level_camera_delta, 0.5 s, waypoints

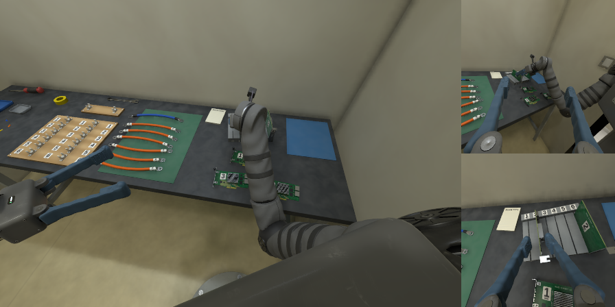R 42 492 569, -4 69 72, 100 5 1, 31. L -237 304 213, 78 7 62, 62 -17 -76, 124. Camera 572, 0 77 64, 100 0 0

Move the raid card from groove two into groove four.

R500502501500500500469
